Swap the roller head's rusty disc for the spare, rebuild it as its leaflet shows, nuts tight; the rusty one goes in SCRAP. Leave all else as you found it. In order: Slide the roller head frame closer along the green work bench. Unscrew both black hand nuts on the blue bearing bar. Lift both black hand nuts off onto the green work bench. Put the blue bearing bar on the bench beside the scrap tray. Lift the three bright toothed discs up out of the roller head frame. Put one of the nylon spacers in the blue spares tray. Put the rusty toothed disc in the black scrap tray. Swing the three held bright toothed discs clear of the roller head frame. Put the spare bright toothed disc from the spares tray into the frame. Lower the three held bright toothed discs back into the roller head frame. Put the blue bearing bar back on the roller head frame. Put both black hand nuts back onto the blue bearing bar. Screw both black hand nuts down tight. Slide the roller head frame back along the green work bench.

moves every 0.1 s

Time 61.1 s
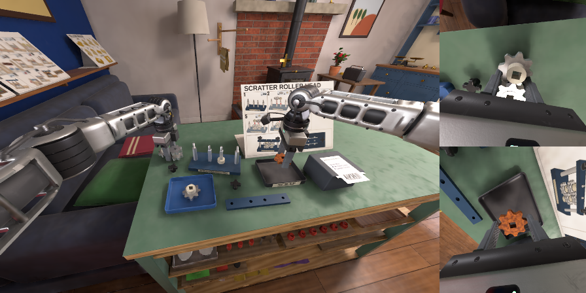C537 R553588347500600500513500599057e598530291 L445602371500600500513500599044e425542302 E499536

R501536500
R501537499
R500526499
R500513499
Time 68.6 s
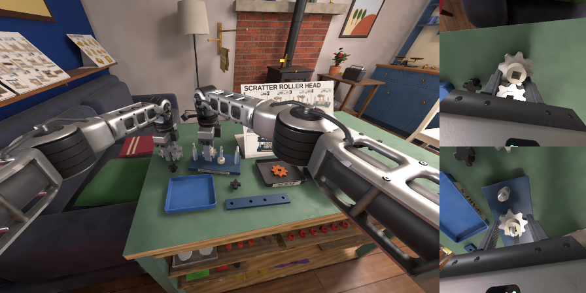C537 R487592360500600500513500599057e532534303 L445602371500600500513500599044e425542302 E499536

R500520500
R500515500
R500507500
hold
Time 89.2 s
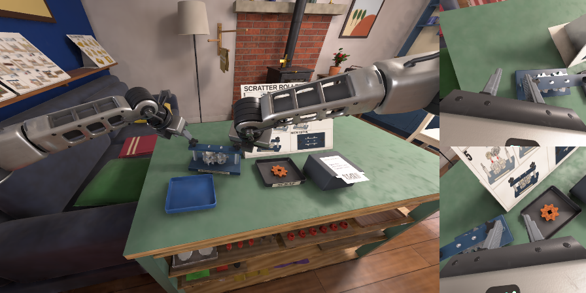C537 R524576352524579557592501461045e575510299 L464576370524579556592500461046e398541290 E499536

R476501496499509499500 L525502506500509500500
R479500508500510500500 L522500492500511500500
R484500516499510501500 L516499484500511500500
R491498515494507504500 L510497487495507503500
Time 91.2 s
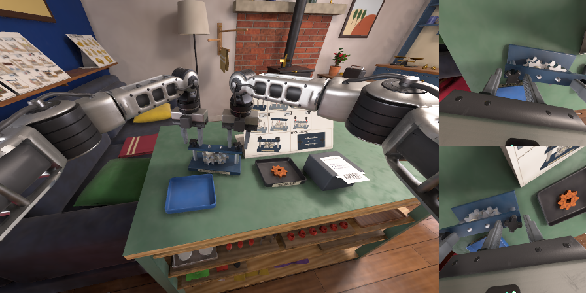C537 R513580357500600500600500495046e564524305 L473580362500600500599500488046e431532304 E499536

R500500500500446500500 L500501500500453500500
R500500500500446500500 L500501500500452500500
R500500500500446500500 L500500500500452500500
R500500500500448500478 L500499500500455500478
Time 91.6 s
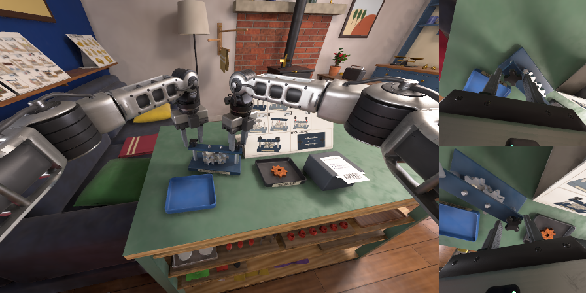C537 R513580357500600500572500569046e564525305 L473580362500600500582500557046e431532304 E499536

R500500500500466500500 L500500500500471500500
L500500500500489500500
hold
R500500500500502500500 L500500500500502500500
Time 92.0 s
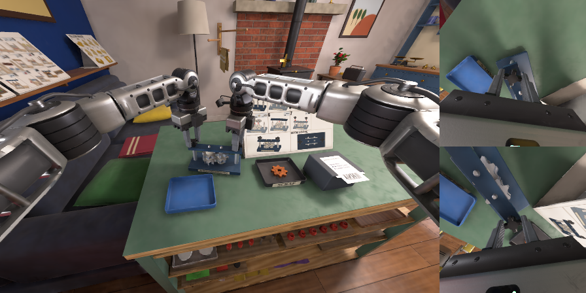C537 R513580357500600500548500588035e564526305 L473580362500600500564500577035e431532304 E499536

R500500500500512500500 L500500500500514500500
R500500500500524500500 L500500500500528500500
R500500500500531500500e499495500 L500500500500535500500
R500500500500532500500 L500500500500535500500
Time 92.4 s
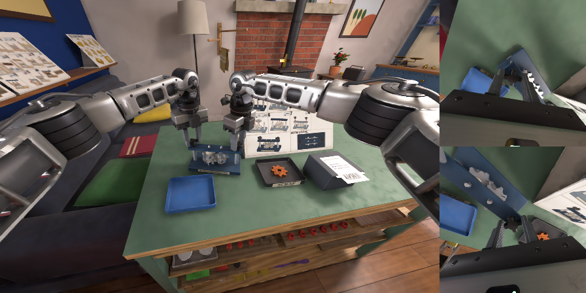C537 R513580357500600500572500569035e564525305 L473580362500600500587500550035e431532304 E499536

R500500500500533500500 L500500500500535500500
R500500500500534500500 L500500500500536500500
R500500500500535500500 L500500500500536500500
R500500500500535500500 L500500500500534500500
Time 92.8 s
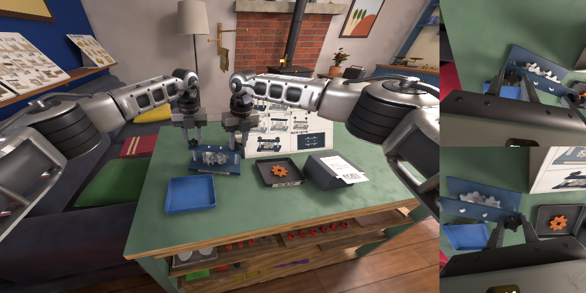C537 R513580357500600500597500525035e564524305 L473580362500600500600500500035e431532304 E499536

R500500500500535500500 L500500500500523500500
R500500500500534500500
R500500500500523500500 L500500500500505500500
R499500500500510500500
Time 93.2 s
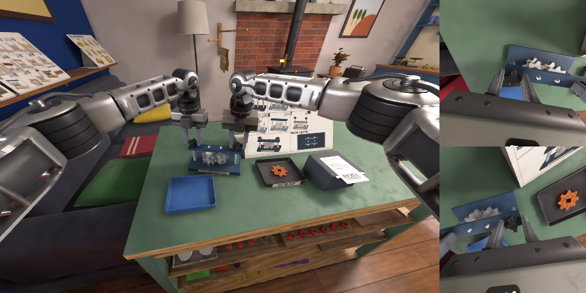C537 R513580357500600500599500484035e563524305 L473580362500600500598500483035e431532304 E499536

L500500500500503500500
hold
R500500500500502500510 L500500500500503500510
R500500500500502500506 L500500500500503500506
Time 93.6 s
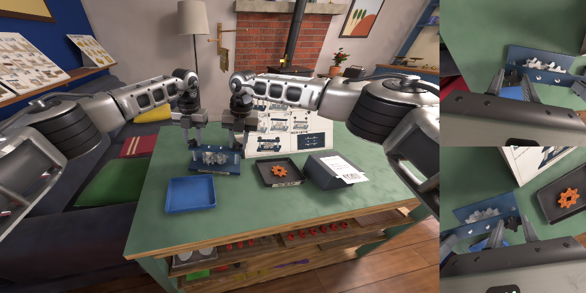C537 R513580357500600500598500480037e563524305 L473580362500600500598500481045e431532304 E499536

hold
hold
R500501500501500500500 L500500500501500500500
R500501501508498499500 L500501501508499499500
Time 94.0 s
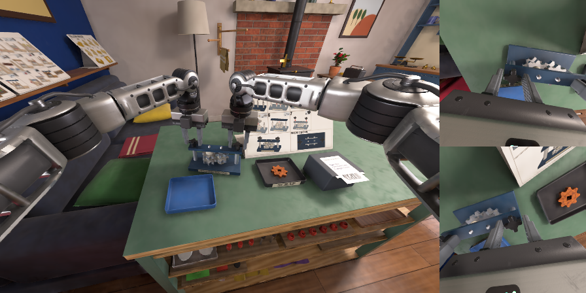C537 R513580357500600501598500479041e564524305 L473580362500600501598500479041e431532304 E499536

R500500502517496498500 L499501501517498498500
R500499501521495498500 L499500501521497497500
R500499501521495498500 L500499501521497496500
R500500502521495498500 L501500502521497496500
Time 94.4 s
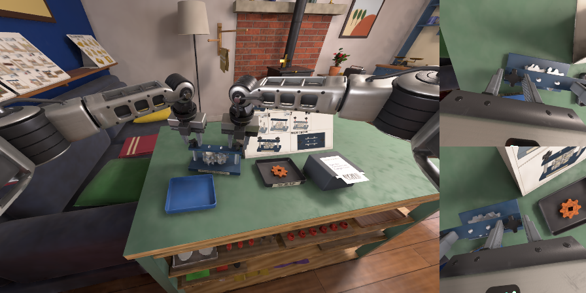C537 R514580358502596529599502486041e572520303 L473580363503596529599502483041e416533300 E499536

R500499502521495497500 L500500501521497496500
R500498501521495497500 L500499501521498496500
R500498501520495497483e506493496 L500498501520498496483
R500499500513497498500 L501498500513499497500
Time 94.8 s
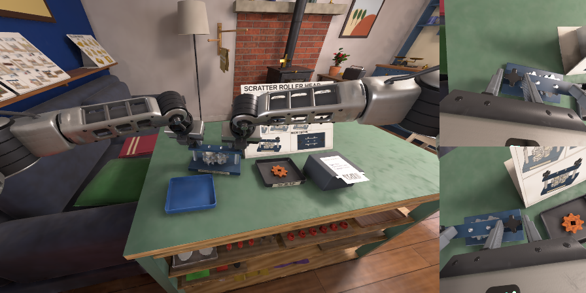C537 R514579358503582558600501494036e577517300 L473579364507581558599500487035e406536296 E499536

R500499500505499499500
hold
hold
hold
R499492499 L500493499
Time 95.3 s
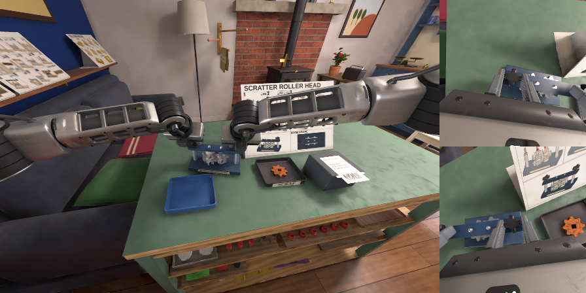C537 R514579358503579561600500495035e577517300 L473579364508579561599500488035e405536295 E499536

R499486501 L499487501
R496485511 L496485511
R492485521 L492485521
R490488526 L491486527
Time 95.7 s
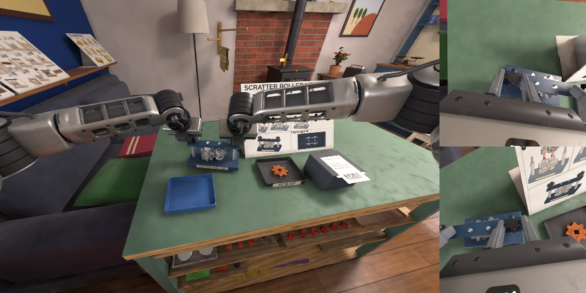C537 R511578364503580559600500495035e574517300 L471578369508580559599499488035e407536295 E499536

R491483524 L491483525
R491483523 L492483524
R491485524 L491484525
R491490524 L491490525
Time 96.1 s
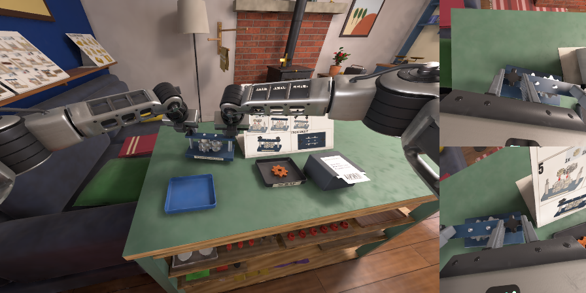C537 R508576376503580560600500495035e566519303 L467577381508580559599500487035e410535297 E499536

R491490524502500500500 L492490525
R491489523 L492489524
R491488524 L492488524
R491489524 L492489524
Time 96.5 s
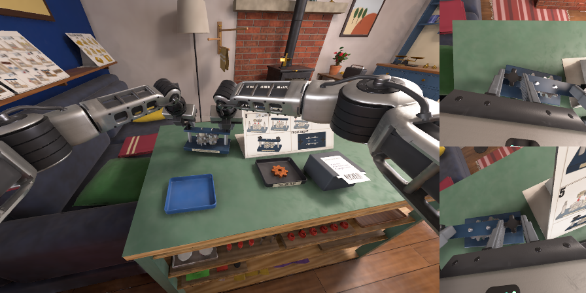C537 R504577386504580560600500494035e556523305 L464577391508580559599500487035e417536299 E499536

R491488524 L492489524
R491488523 L492489524
R491488521 L492489522
R494492512 L495492513
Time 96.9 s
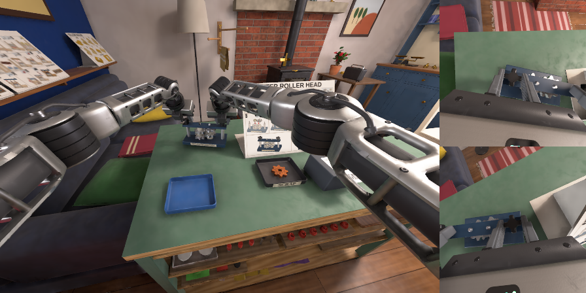C537 R500577398504580560600500494035e540529304 L460577403508580559599500487035e429536302 E499536

R497495502 L498495503
R499496498502500500500 L500497498502499500500
R499496497 L500496497
R499495498 L500496498
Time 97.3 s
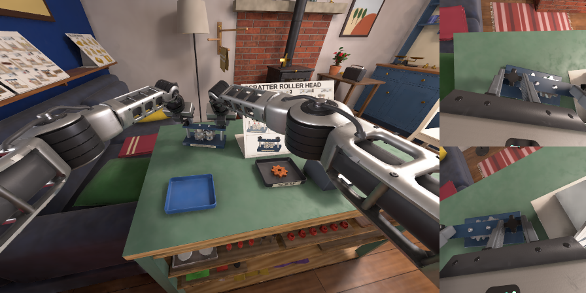C537 R500579398504580560600500494035e537531304 L459579404508579560599500487035e430537303 E499536

hold
hold
R500493497500500500500 L500494497500500500500
hold
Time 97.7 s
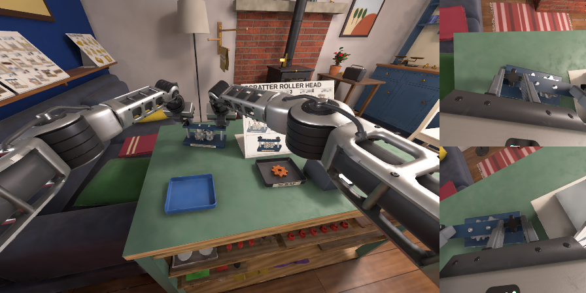C537 R500579398504580560600500494035e537531304 L459579404508579560599500487035e430537303 E499536

hold
hold
R500498499501500500515 L500498499500500500515
hold
L500499499500500500500
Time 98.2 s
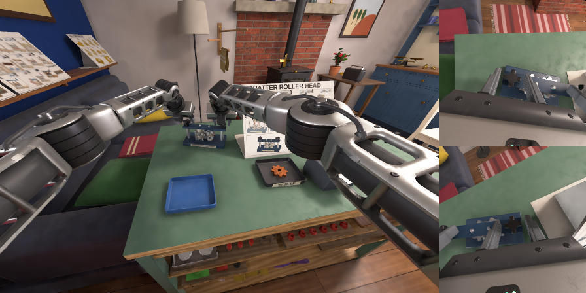C537 R500578399504579562600500494050e537531305 L459577405508579561599500487050e431537304 E499536

hold
R500498498499500500500 L499498498
R499478495497500500500 L498478493497499500500
R499466486493500500508 L496466484492499501508
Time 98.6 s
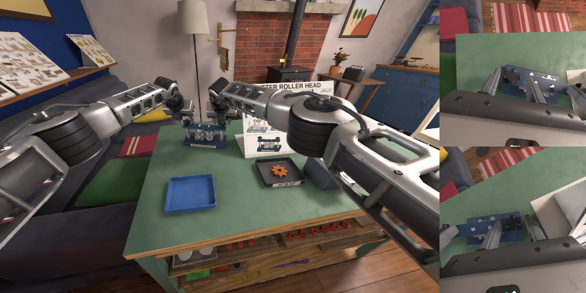C537 R500574398504580560600500494050e537529304 L459574403508580559599500487050e429535303 E499536

R498474466484500501500 L492474465484500502500
R499487450476500501506 L488487449476500503506
R499492444473500501500 L485493442473500504500
R498492442472500502506 L486492441472501504506
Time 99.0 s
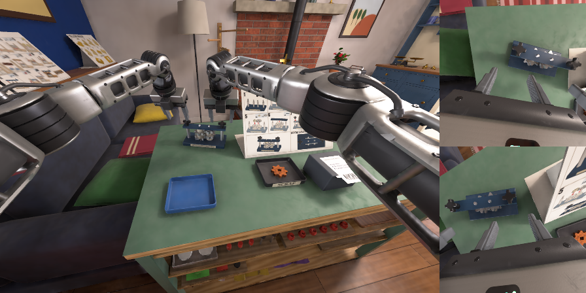C537 R499566379502594533600500494064e542521304 L454566384504594533599500487064e423527302 E499536

R498491442471500502500 L486492441472500504500
R499492449475500501500 L488492448475500503500
R500496470485500501500 L493496470485500502500
L498499490
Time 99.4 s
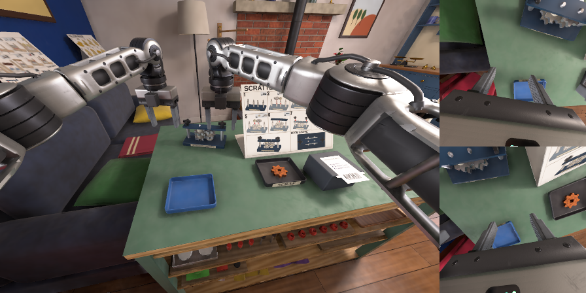C537 R499563360500600503600500494070e544519304 L450563365500600502599500487070e419525300 E499536

hold
hold
hold
hold
R500500500 L501501500
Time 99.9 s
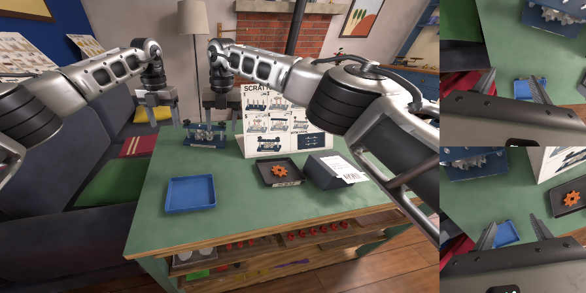C537 R499563359500600500600500494070e544519304 L450563364500600500599500487070e420525300 E499536

L501501500
hold
hold
hold
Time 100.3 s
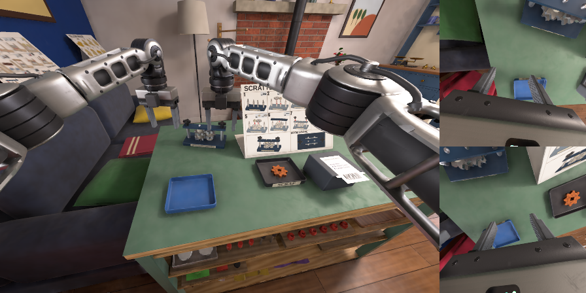C537 R499563359500600500600500494070e544519304 L450563364500600500599500487070e420525300 E499536

hold
hold
hold
hold
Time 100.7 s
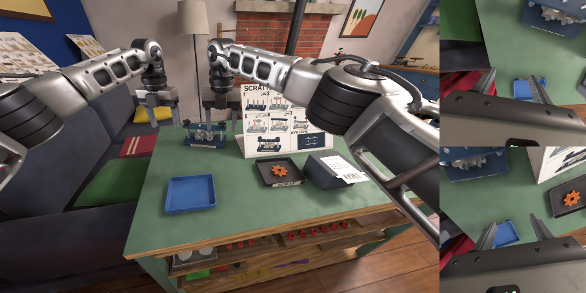C537 R499563359500600500600500494070e544519304 L450563364500600500599500487070e420525300 E499536

done
